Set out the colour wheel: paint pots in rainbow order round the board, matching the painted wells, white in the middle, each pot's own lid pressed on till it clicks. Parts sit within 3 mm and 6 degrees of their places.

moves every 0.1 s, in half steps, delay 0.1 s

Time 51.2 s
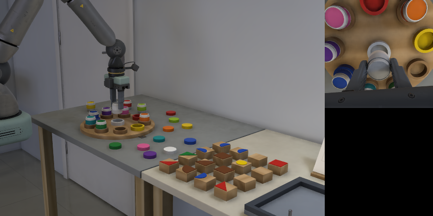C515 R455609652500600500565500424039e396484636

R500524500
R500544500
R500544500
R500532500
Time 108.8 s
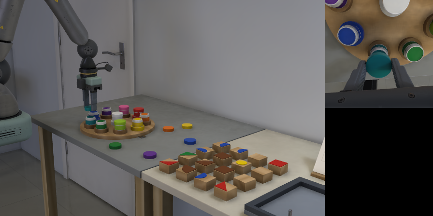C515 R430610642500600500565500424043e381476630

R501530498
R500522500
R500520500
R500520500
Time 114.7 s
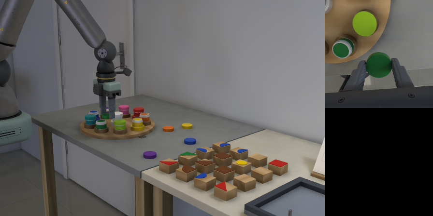C515 R448606616500600500565500424043e388478622

R470500563
R482502540
R491502518
hold
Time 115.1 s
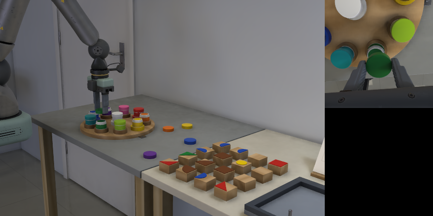C515 R442606628500600500565500424043e385477625

hold
hold
R500520500
R498538499
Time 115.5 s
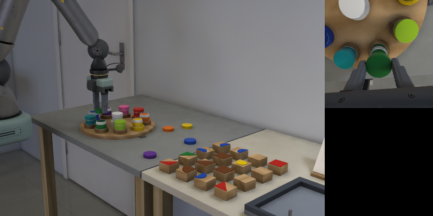C515 R442608628500600500565500424043e387478625

R498538499
R498530499
R500524500
R500520500
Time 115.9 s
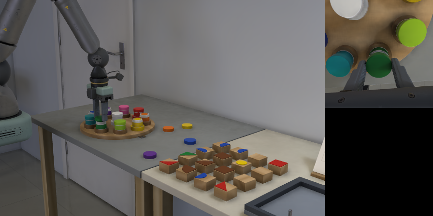C515 R442615628500600500565500424043e393481626

R500520500
R500520500
R500518500
R500516500
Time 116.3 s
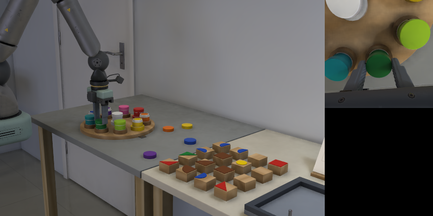C515 R442617628500600500565500424043e394481626

R500510500
R500502500
R500500500
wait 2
R500500500500500500518
hold
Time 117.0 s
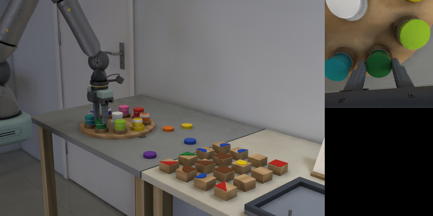C515 R442617628500600500565500424043e394481626

hold
hold
R500492500
R500478500
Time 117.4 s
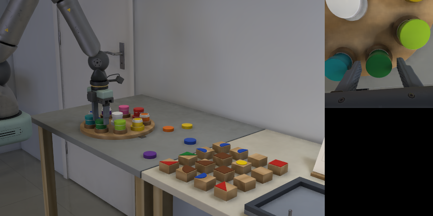C515 R442617628500600500565500424061e394481626

R504470495
R513470484
R530478464
R550490445
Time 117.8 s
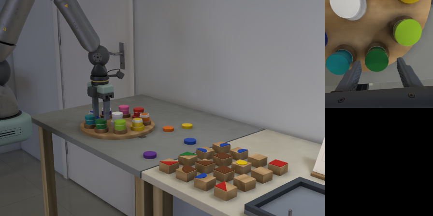C515 R444610626500600500565500424061e390479624

R561500430
R566502423
R566500423
R566500423
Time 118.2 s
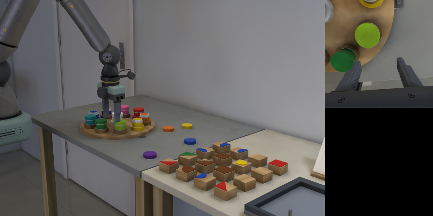C515 R458610610500600500565500424061e400484618

R566500423e547530476
R568500424
R568500424
R566500421
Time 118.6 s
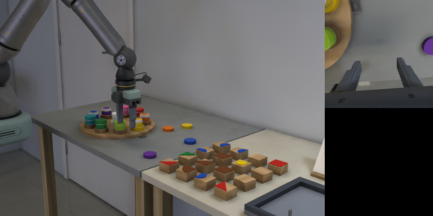C515 R473610593500600500565500424061e410491611

R563506424
R561514430
R549518442
R533520462
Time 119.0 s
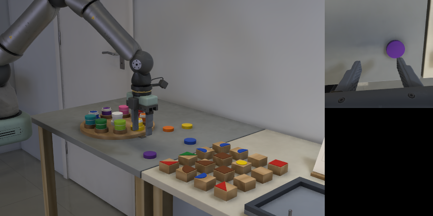C515 R486612577500600500565500424061e419501603

R518516482
R507508492
hold
hold
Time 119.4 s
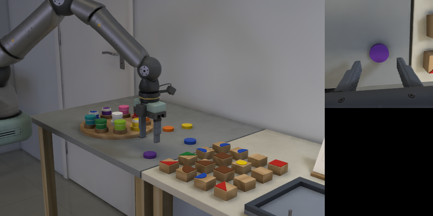C515 R490614573500600500565500424061e421504601

hold
R500514500
R502532501
R501548503
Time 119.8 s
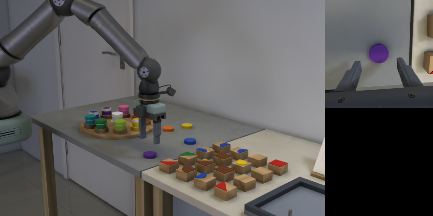C515 R490618573500600500565500424061e423506601

R500554500
R498550499
R500536500
R499518502
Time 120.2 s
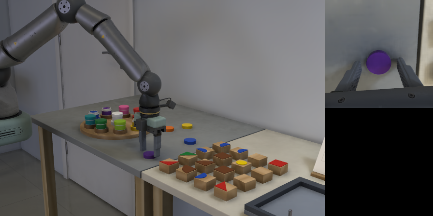C515 R490628573500600500565500424061e426511600

R500506500
hold
R500500500500500500471
hold
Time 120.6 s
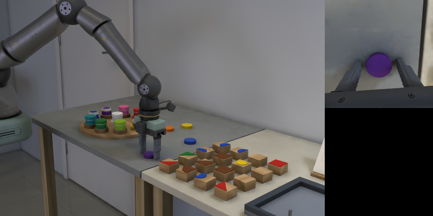C515 R490629573500600500565500424044e427511600

hold
hold
R500496500
R500476500
R499452502
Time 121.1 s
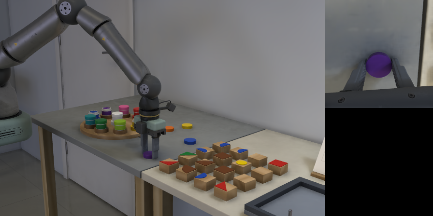C515 R490628573500600500565500424043e426510600

R498426506
R495410513
R482420540
R466446568
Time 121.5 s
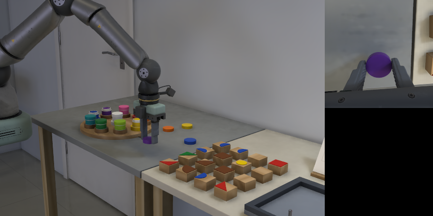C515 R489611575501600500565500424043e418500604

R458472589
R455492596
R453500600
R452500602
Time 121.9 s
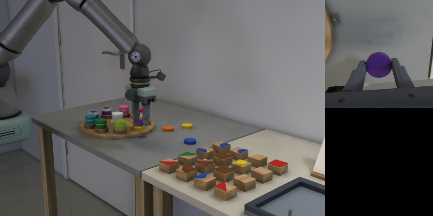C515 R479606595500600500565500424043e409490614

R453500600
R453500600
R453500600
R453500600
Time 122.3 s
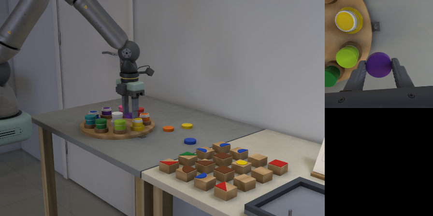C515 R469606618501600500565500424043e401485624

R453500600
R453500600
R452500602
R452500602
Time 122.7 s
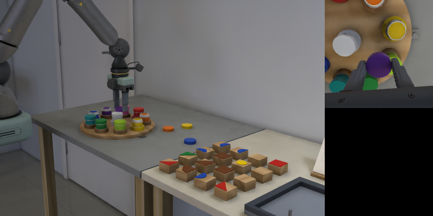C515 R458606640500600500565500424043e395482632

R453500600
R453500600
R455500596
R458500589
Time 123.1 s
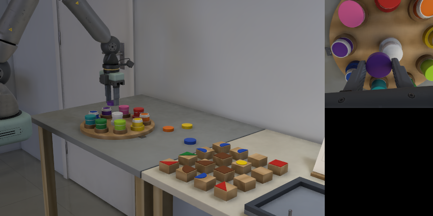C515 R448606662500600500565500424043e389482640

R469500565
R481500542
R492500519
R498500506
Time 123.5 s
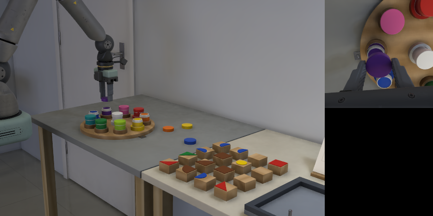C515 R442606675500600500565500424043e387482644

hold
hold
R500520500
R498538499
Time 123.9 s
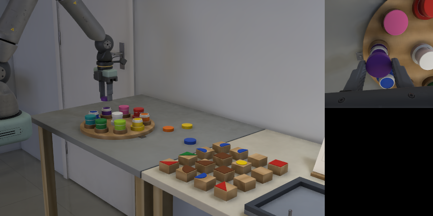C515 R441608675500600500565500424043e388482645

R500540500
R500530500
R500522500
R500520500
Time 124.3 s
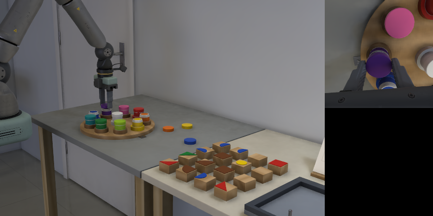C515 R441615675500600500565500424043e392485647

R500520500
R500520500
R500518500
R500516500
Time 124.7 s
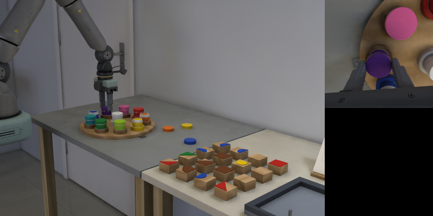C515 R441617675500600500565500424043e394486648

R500510500
R500502500
R500500500
hold
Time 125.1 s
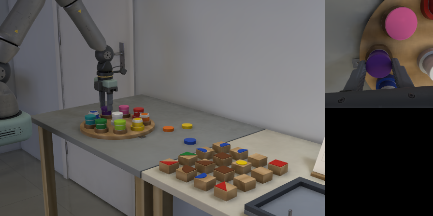C515 R441617675500600500565500424043e393486648

hold
R500500500500500500518
hold
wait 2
R500492500
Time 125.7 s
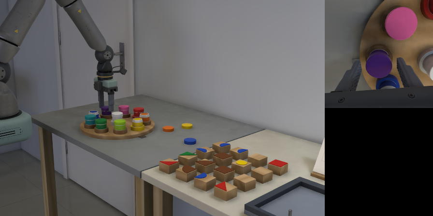C515 R441617675500600500565500424061e393486648

R500478500
R506470496
R519470490
R541478480
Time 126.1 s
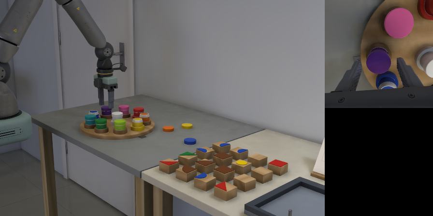C515 R442612675500600500565500424061e391484646

R566490466
R584500458
R589502456
R590500454
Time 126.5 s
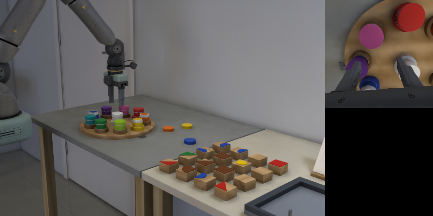C515 R458610667500600500565500424061e400488643

R590500454e548532494
R590500454
R592500455
R592500453
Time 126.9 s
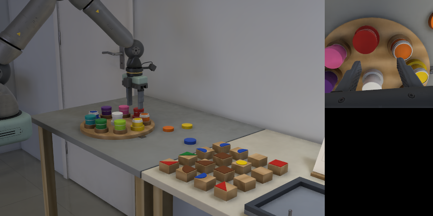C515 R478610657500600500565500424061e411496640

R590502454
R586506457
R584512458
R567518467
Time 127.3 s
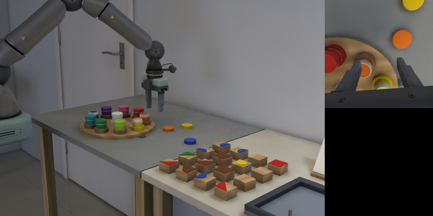C515 R497610647500600500565500424061e423506636

R546522478
R524516488
R508508497
hold
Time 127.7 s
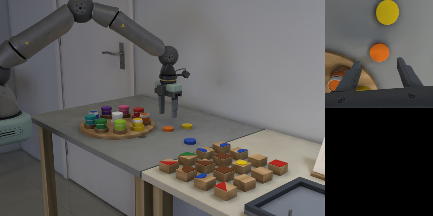C515 R506614642500600500565500424061e427512634

hold
hold
R502514501
R502530501
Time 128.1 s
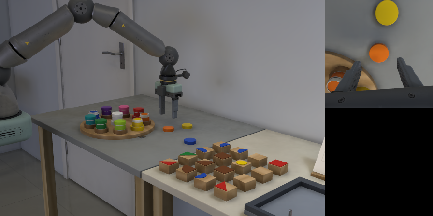C515 R506615642500600500565500424061e428513634

R502548501
R500556500
R500550500
R498536499
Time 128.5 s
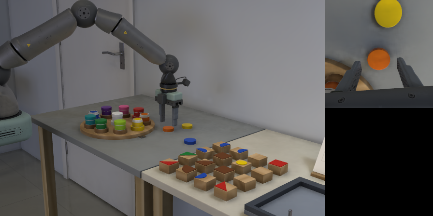C515 R506625643500600500565500424061e431518635

R500520500
hold
hold
R500498500500500500471
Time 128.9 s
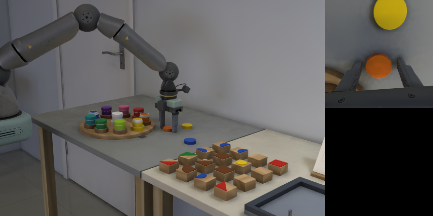C515 R506629643500600500565500424061e432520635

hold
hold
hold
R500496500
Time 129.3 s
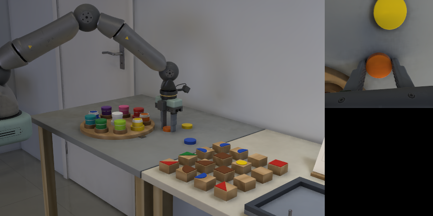C515 R506629643500600500565500424043e432520635

R500476500
R497452501
R495426502
R487412506
